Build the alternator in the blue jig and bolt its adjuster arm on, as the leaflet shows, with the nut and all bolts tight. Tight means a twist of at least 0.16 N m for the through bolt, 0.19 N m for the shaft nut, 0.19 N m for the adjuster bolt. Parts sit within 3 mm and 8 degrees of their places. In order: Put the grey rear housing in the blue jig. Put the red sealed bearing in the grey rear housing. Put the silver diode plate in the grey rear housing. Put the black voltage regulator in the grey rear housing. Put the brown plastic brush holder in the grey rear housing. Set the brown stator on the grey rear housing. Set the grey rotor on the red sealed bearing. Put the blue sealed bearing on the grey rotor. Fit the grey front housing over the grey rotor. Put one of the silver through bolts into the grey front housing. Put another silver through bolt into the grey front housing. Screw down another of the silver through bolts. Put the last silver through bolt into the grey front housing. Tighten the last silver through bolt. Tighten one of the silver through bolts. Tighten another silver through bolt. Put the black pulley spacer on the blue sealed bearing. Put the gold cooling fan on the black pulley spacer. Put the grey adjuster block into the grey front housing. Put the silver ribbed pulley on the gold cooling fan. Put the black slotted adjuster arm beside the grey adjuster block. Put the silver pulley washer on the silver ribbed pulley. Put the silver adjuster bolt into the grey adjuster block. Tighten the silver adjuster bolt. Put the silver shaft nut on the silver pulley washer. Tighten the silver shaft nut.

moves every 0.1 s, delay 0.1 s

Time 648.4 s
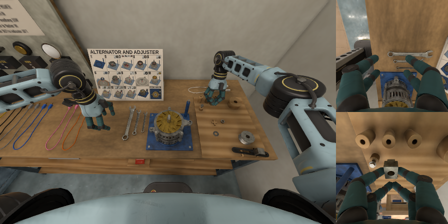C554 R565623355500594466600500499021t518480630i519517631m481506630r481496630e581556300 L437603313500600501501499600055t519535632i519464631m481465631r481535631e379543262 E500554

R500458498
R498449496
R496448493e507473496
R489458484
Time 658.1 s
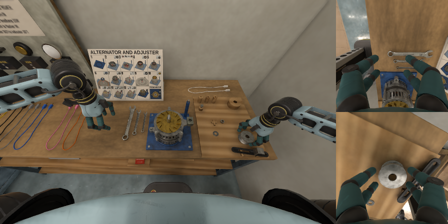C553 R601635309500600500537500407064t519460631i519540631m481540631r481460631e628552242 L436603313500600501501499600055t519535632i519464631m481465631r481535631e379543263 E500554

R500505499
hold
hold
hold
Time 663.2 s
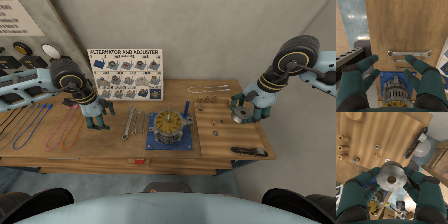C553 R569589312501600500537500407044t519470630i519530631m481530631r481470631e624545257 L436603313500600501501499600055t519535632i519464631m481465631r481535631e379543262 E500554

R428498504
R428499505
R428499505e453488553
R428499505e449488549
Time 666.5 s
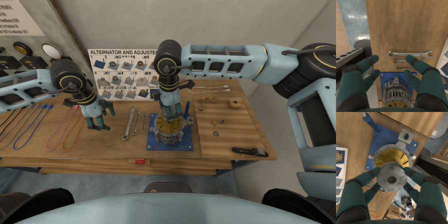C554 R502595318502600501537500407044t519470630i519530631m481530631r481470631e576538300 L437603313500600501501499600055t519535632i519464631m481465631r481535631e379543262 E500554

R501503498
R501503498
R501504499
R501506499
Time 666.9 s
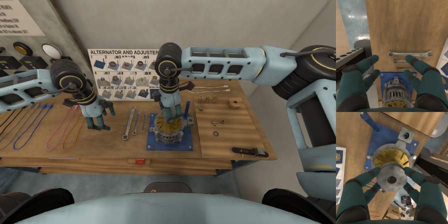C554 R502596318501600500537499407044t519470630i519530631m481530631r481470631e577539300 L437603313500600501501499600055t519535632i519464631m481465631r481535631e379543262 E500554

R501511499
R501515498
R501518498
R501517498
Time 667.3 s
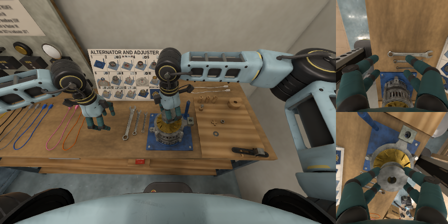C554 R502600318501600500537499407044t519470630i519530631m481530631r481470631e577541301 L437603313500600501501499600055t519535632i519464631m481465631r481535631e379543262 E500554

R501514499
R501510499
R501507499i501469489m501470489r501531489
R501506498i501469489m501470489r501532489
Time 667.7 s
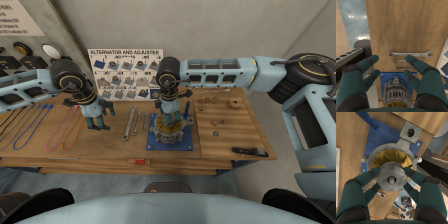C554 R502605318501600500537499407044t519470630i519530631m481530631r481470631e576543301 L437603313500600501501499600055t519535632i519464631m481465631r481535631e379543262 E500554

R501504498i501469489m501470489r501532488
R501503499i501469489m501470489r501531489
Ri501469489m501470489r501531489
Ri501469489m501470489r501531489
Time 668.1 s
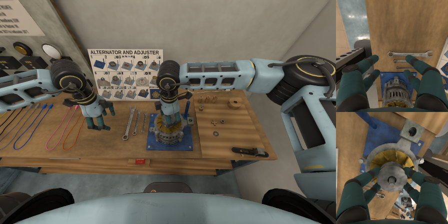C554 R502607318501600500537500407044t519470630i519530631m481530631r481470631e576544301 L437603313500600501501499600055t519535632i519464631m481465631r481535631e379543262 E500554

Ri501469489m501470489r501531489
Ri501469489m501470489r501532489
Ri501469489m501470489r501532489
Ri501469489m501470489r501531489
R501500498t500509498i501484496m501484496r501517496
Rt500499500i500499500m500499500r500499500
Rt500498500i500502500m500502500r500498500
Rt500496500i500504500m500504500r500496500
Rt500496500i500504500m500504500r500496500
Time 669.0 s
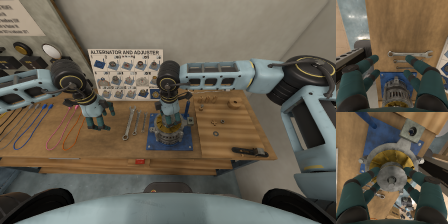C553 R502607318501600500537500407047t519468630i519532631m481532631r481467631e576544301 L437603313500600501501499600055t519535632i519464631m481465631r481535631e379543262 E500554

hold
Ri500503500m500503500
hold
Rt499499501
hold
R501496499
R501491499
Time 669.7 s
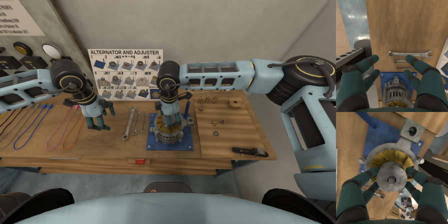C553 R502608318501600500537500407057t519463631i519536631m481536631r481464631e576544301 L437603313500600501501499600055t519535632i519464631m481465631r481535631e379543262 E500554

R501481499
R501471499
R502466499
R504467498e501482497
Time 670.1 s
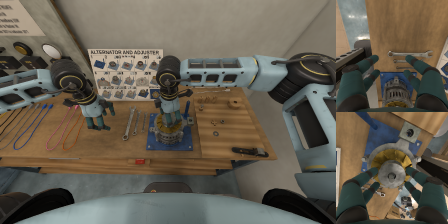C554 R502603318501600500537500407057t518463631i519536631m481536631r481464631e577542301 L437603313500600501501499600055t519535632i519464631m481465631r481535631e379543262 E500554

R512474496500501500500
R526483493500503500500
R544491488500506500500
R562497483500509500500
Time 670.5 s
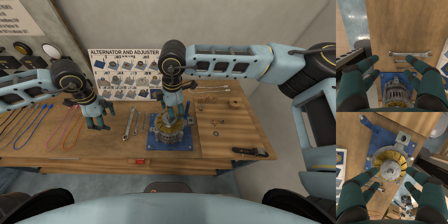C553 R506593317501600500536500407057t518463631i519536631m481536631r481464631e580537299 L437603313500600501501499600055t519535632i519464631m481465631r481535631e379543262 E500554

R575499479500511500500
R582500477499512500500
R584500477499513499500
R584500476499513499500
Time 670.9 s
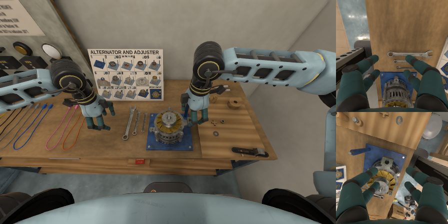C553 R531592310499600501523501403057t518463631i519536631m481537631r481464631e607539284 L437603313500600501501499600055t519535632i519464631m481465631r481535631e379543262 E500554

R584500476499513499500
R585501476499512499500
R585501476499512499500
R585501475499512499500
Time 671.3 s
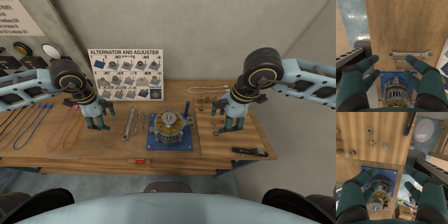C553 R555592304499600501511501401057t518463631i519536631m481537631r481464631e621543265 L436603313500600501501499600055t519535632i519464631m481465631r481535631e379543262 E500554

R585501475499513499500
R585500475499513499500
R581502477499512499500e499519429 Le501500502
R574504478499511498500
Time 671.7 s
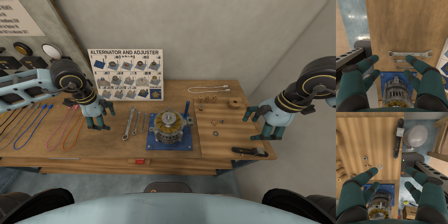C553 R582593297498600501497501400057t518463631i519536631m481537631r481464631e628549236 L436603313500600501501499600055t519535632i519464631m481465631r481535631e379543263 E500554

R559511482499509498500
R542520487499506498500
R525531492
R512540496500502499500
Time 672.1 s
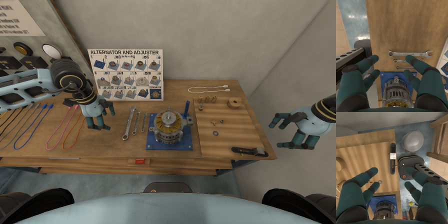C553 R603596291499600500486500401057t518463631i519536631m481537631r481464631e626554219 L436603313500600501501499600055t519535632i519464631m481465631r481535631e379543263 E500554

R505546497e498501492
R501549498e499501498
R500548498e500501501
R499546498e501498504
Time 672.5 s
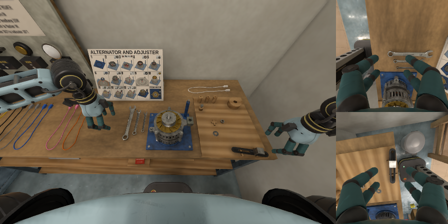C553 R606610290499600500484499401057t518463631i519537631m481537631r481464631e626554216 L436603313500600501501499600055t519535632i519464631m481465631r481535631e379543263 E500554

R499539498e501499505
R500529498
R500518498
hold
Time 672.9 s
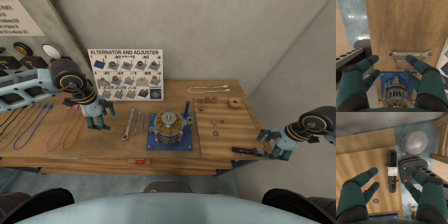C553 R606624290500600500484499401057t518463631i519537631m481537631r481464631e626554218 L436603313500600501501499600055t519535632i519464631m481465631r481535631e379543263 E500554

R499503499
hold
hold
hold
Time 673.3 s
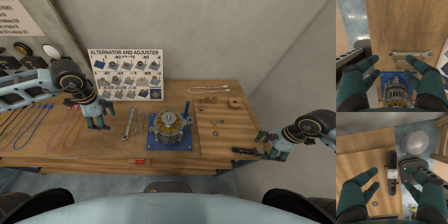C553 R606626290500600500484500401057t518463631i519537631m481537631r481464631e626554218 L436603313500600501501499600055t519535632i519464631m481465631r481535631e379543263 E500554

hold
hold
R499499499
R498499500
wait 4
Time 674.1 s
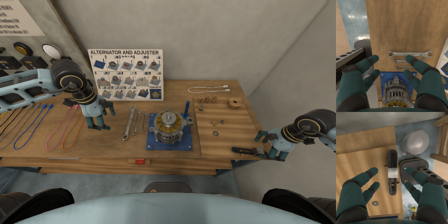C553 R606626290500600500484500401057t518463631i519537631m481537631r481464631e626554218 L436603313500600501501499600055t519535632i519464631m481465631r481535631e379543263 E500554

R500502498t500505500i500495500m500495500r500505500
R501506498
R502512498t500505500i500495500m500495500
R502516498t500505500i500495500m500495500r500505500
R502517498t500501500i500499500m500499500r500501500
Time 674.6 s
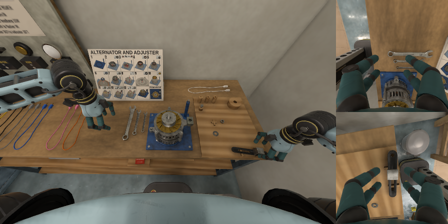C553 R606629290500600500485500401048t518468631i519532631m481532631r481468631e626554219 L436603313500600501501499600055t519535632i519464631m481465631r481535631e379543263 E500554

R501516497t500508498i500488498m500488498r500512498
R500515498t500502500i500497500m500497500r500503500
R500515498t500508499i500488498m500488498r500512498
R500515499t500498501i500503501m500503501r500497501
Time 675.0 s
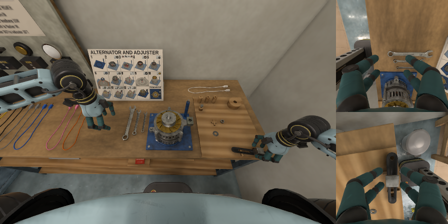C553 R606634290500600500484500401036t518474630i519526630m481526630r481475630e627553220 L436603313500600501501499600055t519535632i519464631m481465631r481535631e379543263 E500554

R500514499i500503501m500503501r500497501
R500511499
R499508499
hold
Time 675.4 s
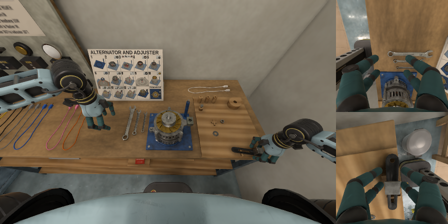C553 R607639290500600500485500401039t518472631i519527631m481527631r481473631e627553222 L436603313500600501501499600055t519535632i519464631m481465631r481535631e379543263 E500554

hold
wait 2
Rt500505500i500495500m500495500r500505500
hold
Rt500505500i500495500m500495500r500505500
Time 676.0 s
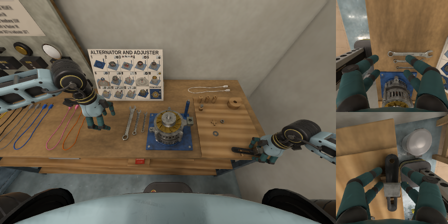C553 R606640290500600500485500401038t518473631i519527631m481527631r481473631e627553223 L436603313500600501501499600055t519535632i519464631m481465631r481535631e379543263 E500554

Rt500505500i500495500m500495500r500505500
Rt500505500i500495500m500495500r500505500
Rt500507498i500488497m500488497r500511497
Rt500515494i500476490m500476490r500523490
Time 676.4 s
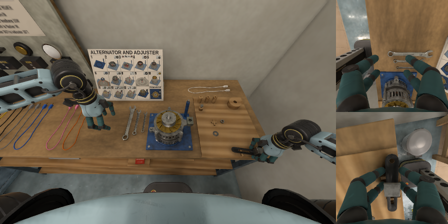C553 R606639290500600500485500401026t518479631i519521631m481521631r481479631e627553223 L436603313500600501501499600055t519535632i519464631m481465631r481535631e379543263 E500554

Rt500517493i500473488m500474488r500526488
Rt500514494i500478490m500478490r500522490
Rt500513495i500479491m500479491r500521492
Rm500480491r500520492
Rt500512496
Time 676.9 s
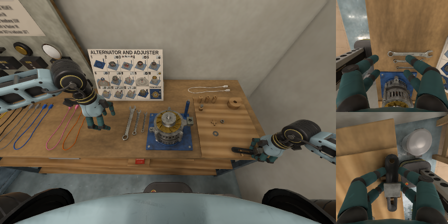C553 R606640290500600500485500401021t518481630i519519631m481519631r481481630e627553223 L436603313500600501501499600055t519535632i519464631m481465631r481535631e379543263 E500554

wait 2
R500498499
R500497499
R500495499
R499493499
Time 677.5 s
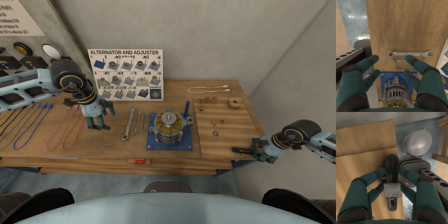C553 R607639289500600500485500401021t518481630i519519631m481519630r481481630e627553223 L436603313500600501501499600055t519535632i519464631m481465631r481535631e379543263 E500554

R499490499
R499486499e499502493
R499479499e498503491
R499475499e498502490
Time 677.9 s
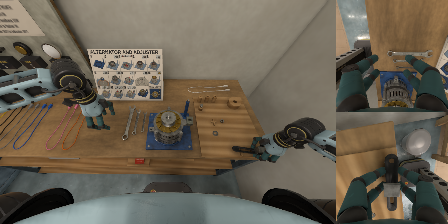C553 R606636289500600500484500401021t518481630i519519631m481519630r481481630e627553221 L436603313500600501501499600055t519535632i519464631m481465631r481535631e379543263 E500554

R500476499e498501492
R500482499e499500495
R500489500e499502499
hold
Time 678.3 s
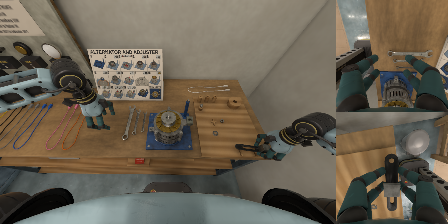C553 R607629289500600500484500401021t518481630i519519631m481519630r481481630e626553218 L436603313500600501501499600055t519535632i519464631m481465631r481535631e379543263 E500554

hold
R499498499
hold
hold
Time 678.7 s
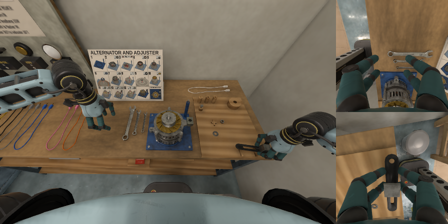C553 R606629290500600500485500401021t518481630i519519631m481519630r481481630e626554218 L436603313500600500501500600055t519535632i519464631m481465631r481535631e379543263 E500554

R500493499
R500485499
R500470499
R499456499
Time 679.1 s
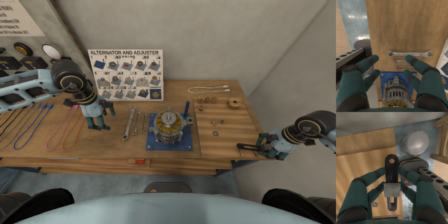C553 R607626290500600500484500401021t518481630i519519631m481519630r481481630e626554217 L436603313500600500501500600055t519535632i519464631m481465631r481535631e379543263 E500554

R499443499
R498438499e499503501
R496442501499498500500e502503506
R491451503499495500500
